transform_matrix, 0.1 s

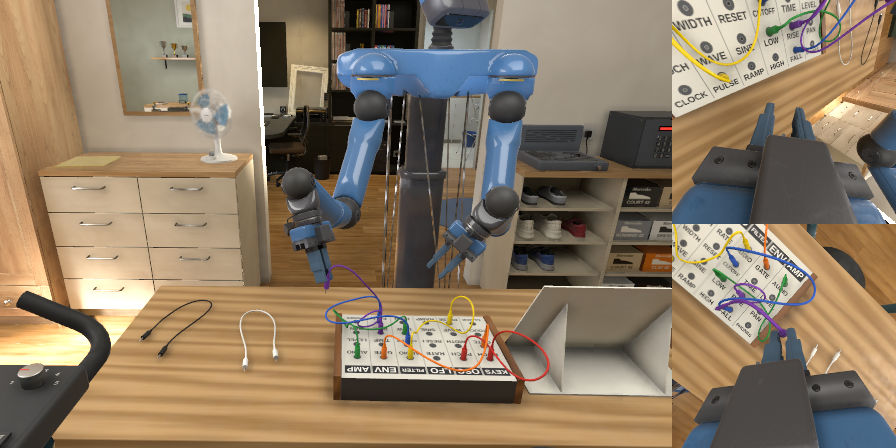R 622 -355 1004, 37 27 -89, 77 -63 13, 10. L 535 -73 985, -5 -60 -80, -41 -72 56, 28. Base. Camera 1521 -324 1469, -94 0 -35, -1 100 1
right matrix: 0.523 0.767 0.371 0.622 0.727 -0.629 0.274 -0.355 0.444 0.126 -0.887 1.004; gripper: 0.010
left matrix: 0.912 -0.408 -0.045 0.535 -0.352 -0.720 -0.598 -0.073 0.212 0.561 -0.800 0.985; gripper: 0.028
base: 0.000 0.000 0.000

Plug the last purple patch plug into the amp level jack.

right matrix: 0.546 0.771 0.328 0.663 0.675 -0.636 0.373 -0.316 0.496 0.017 -0.868 0.993; gripper: 0.000
left matrix: 0.986 -0.074 -0.150 0.504 -0.154 -0.749 -0.644 -0.039 -0.064 0.658 -0.750 0.967
